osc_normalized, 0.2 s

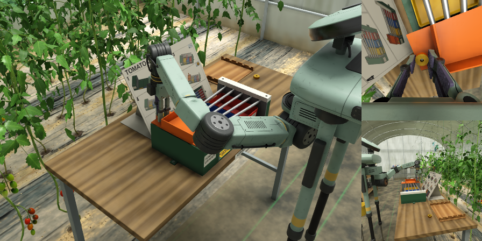R 676 191 145, 0 0 -100, -94 33 0, 28. Base. Camera -114 1033 957, 51 -62 -59, -77 -64 0

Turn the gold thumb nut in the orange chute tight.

[0.005, 0.003, 0.000, 0.000, -0.002, -0.707, 0.62, 0.000, 0.000, 0.000]
